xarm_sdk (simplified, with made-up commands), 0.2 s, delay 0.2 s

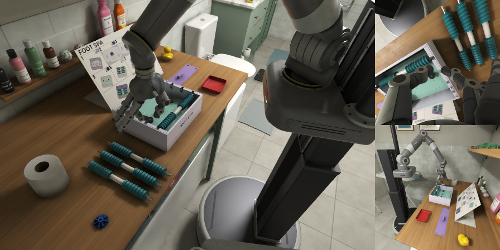R 532 88 172, -4 -3 -100, 78 63 -5, 17, tips 0 -22 175, 30 122 159, 0 19 176, -30 119 162. Base. Camera 317 683 731, 10 -71 -69, -98 -19 6
arm.set_servo_cartesian([531.9, 88.4, 171.8, -177.1, 0.2, 129.1])
arm.set_gripper_position(95)
arm.move_thumb(0.0, -21.7, 174.5)
arm.move_index(30.3, 121.9, 159.3)
arm.move_middle(0.0, 18.5, 176.0)
arm.move_ring(-30.3, 119.0, 162.0)
base.move(0.0, 0.0, 0.0)

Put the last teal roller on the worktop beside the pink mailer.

arm.set_servo_cartesian([500.3, 13.3, 184.7, -168.7, -0.2, 98.9])
arm.set_gripper_position(157)
arm.move_thumb(0.0, -26.6, 176.4)
arm.move_index(30.3, 124.8, 156.5)
arm.move_middle(0.0, 24.6, 178.6)
arm.move_ring(-30.3, 122.9, 158.2)
base.move(-0.1, 0.0, 0.0)
